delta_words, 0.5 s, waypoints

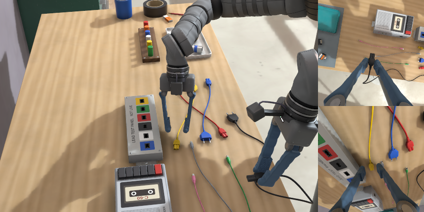R 25 827 1027, -3 96 -28, 99 0 -10, 37. L 194 646 639, -29 96 -3, -10 0 99, 18. Camera 883, -2 59 81, 100 4 0

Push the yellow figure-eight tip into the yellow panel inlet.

R down 15 near 6 tipaway 0 close 5 L right 0 tipaway 0 close 18
